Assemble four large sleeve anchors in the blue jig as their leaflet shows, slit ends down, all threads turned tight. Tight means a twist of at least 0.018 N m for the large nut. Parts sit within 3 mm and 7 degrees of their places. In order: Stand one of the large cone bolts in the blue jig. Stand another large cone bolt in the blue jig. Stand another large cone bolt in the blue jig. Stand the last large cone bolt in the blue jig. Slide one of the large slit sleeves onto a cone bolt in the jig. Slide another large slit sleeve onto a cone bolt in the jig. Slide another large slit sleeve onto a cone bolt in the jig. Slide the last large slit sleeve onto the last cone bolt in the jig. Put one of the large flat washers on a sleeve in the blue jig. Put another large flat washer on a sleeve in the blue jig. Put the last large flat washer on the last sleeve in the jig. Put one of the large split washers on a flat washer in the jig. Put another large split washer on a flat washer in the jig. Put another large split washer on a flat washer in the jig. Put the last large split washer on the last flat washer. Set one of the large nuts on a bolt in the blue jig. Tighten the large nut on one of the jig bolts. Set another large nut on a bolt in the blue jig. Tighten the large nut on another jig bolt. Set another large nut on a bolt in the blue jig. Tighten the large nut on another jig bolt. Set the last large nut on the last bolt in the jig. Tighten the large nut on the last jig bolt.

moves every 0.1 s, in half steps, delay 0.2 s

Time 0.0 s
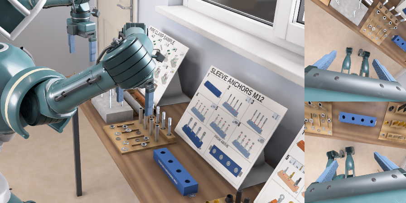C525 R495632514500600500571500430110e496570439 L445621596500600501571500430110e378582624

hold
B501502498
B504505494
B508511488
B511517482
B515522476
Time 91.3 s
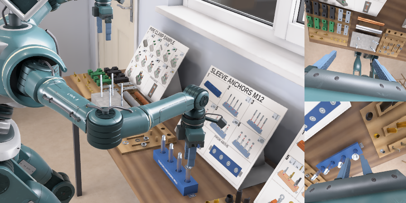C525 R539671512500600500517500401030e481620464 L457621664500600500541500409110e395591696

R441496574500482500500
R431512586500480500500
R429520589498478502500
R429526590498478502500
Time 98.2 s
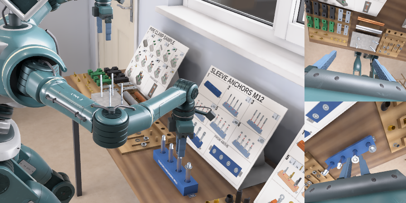C525 R533675525500600500516500401022e484622467 L457621664500600500541500409110e395592696

R500506500
R500514500
R500516500
R500514500
R500508500
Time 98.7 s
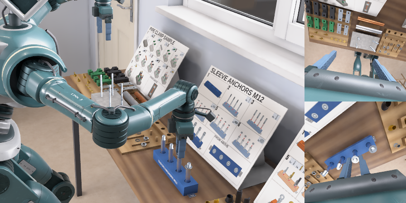C525 R533677525500600500516500401022e484623467 L457621664500600500541500409110e395592696

hold
hold
R500502500
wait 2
R500502500500500500510
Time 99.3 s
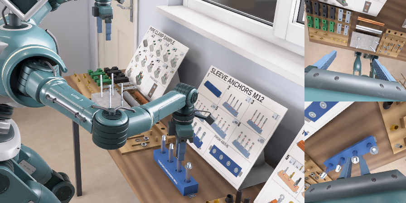C525 R533678525500600500516500401022e484623467 L457621664500600500541500409110e395592696

R500502500500500500508
hold
hold
R500494500
R500480500
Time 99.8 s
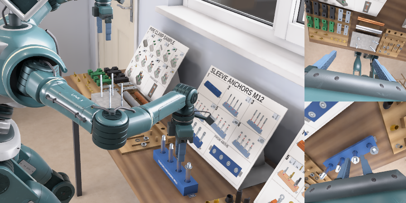C525 R533679525500600500516500401030e484623467 L457621664500600500541500409110e395592696

R500464502
R499450504
R488454521500502502500
R472470546500508502500
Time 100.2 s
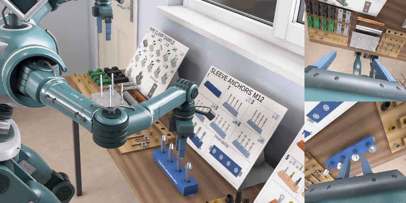C525 R533672526501600500516500401030e484622468 L457621664500600500541500409110e395592696

R458490569498512500500e521498525
R449500585498514500500
R444508590500516500500
R444512592500516500500
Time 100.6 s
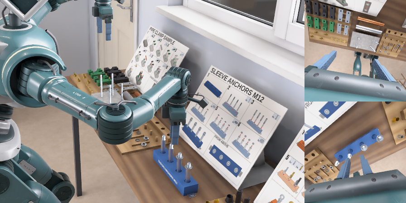C525 R525668538500600500509500400030e488621473 L457621664500600500541500409110e395592696

R444516592500516500500
R444518590500516500500
R444522590500516500500
R444524590500516500500
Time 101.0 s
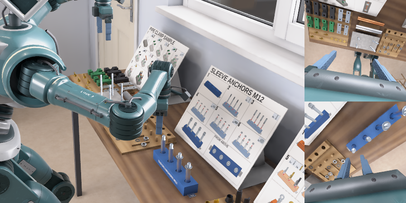C525 R512671557500600500497500400030e494625484 L457621664500600500541500409110e395592696

R444526590500516500500
R446526590500516500500
R447528587502516500500
R447534587502516500500
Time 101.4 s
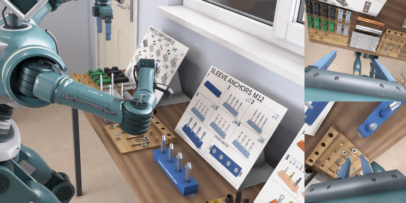C525 R500676575500600499485499401030e499630501 L457621664500600500541500409110e395592696

R448540583500516500500
R453544576500514500500
R464544558500512500500
R480536532500508500500
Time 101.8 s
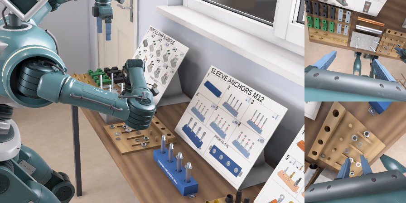C525 R489684592500600500474500403030e500636518 L457621664500600500541500409110e395592696

R492524514502504500500
R496510503502502500500
hold
hold
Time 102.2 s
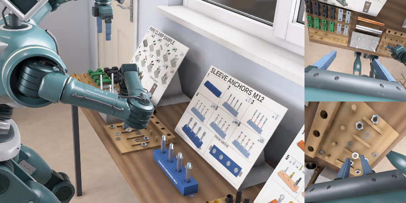C525 R486690597500600500470500405030e498639522 L457621664500600500541500409110e395592696

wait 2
R500512500
R502524500
R502528500
R502522500
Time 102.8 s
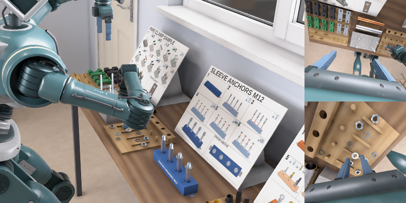C525 R486691597500600500470500405030e498640522 L457621664500600500541500409110e395592696

R500514500
hold
hold
hold
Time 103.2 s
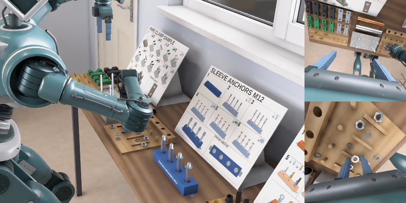C525 R487695597500600500470500405030e498642522 L457621664500600500541500409110e395592696

R500500500500500500470
hold
hold
hold
hold
